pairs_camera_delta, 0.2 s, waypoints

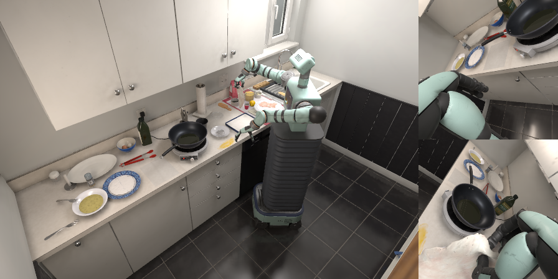R 221 -382 1911, 3 78 62, -96 20 -21, 0, tips 14 26 91, 17 38 89, 6 38 53. L 219 0 1575, 4 78 62, 100 0 -6, 81, tips 13 10 103, 18 -89 104, 3 -89 105. Base. Camera 1322, -3 -78 -62

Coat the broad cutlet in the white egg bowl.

R: position x=+0 y=+0 z=-1 rotation rx=+0.1 ry=+0.1 rz=-0.7 thumb thumb_x=+2 thumb_y=+13 thumb_z=-7 index index_x=+2 index_y=-10 index_z=-6 middle middle_x=+0 middle_y=+0 middle_z=+0 | L: position x=+0 y=+1 z=+0 rotation rx=+0.1 ry=+0.0 rz=+0.0 | base forward=+51 left=+44 turn_left=+0.1
